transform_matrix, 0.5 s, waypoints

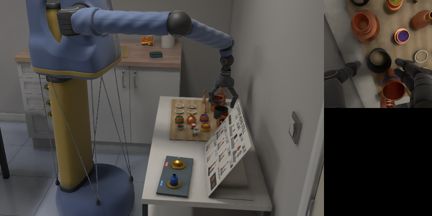R 825 107 102, -1 -1 -100, -100 7 1, 90, tips 0 -57 177, 15 55 178, -15 56 178. Base. Camera 1087 -1845 994, -28 86 -43, 95 32 2
matrix: -0.074 -0.997 -0.007 0.825 -0.997 0.074 -0.008 0.107 0.009 0.007 -1.000 0.102; gripper: 0.090; thumb: 0.000 -0.057 0.177; index: 0.015 0.055 0.178; middle: -0.015 0.056 0.178
base: 0.000 0.000 0.000

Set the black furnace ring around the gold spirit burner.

matrix: -0.073 -0.997 0.000 0.822 -0.997 0.073 0.003 0.107 -0.003 0.001 -1.000 0.064; gripper: 0.091; thumb: 0.000 -0.058 0.177; index: 0.015 0.056 0.178
